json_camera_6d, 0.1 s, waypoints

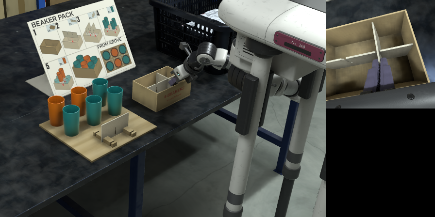R 38 -102 2076, -51 41 76, 68 -35 64, 2. Camera 1842, 6 -85 -52
{"arm": {"position": [0.038, -0.102, 2.076], "rotation": [-0.527, -0.844, 0.098, 0.681, -0.350, 0.643], "gripper": 0.002}}

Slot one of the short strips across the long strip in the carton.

{"arm": {"position": [0.038, -0.102, 2.075], "rotation": [-0.527, -0.844, 0.098, 0.681, -0.350, 0.643], "gripper": 0.013}}
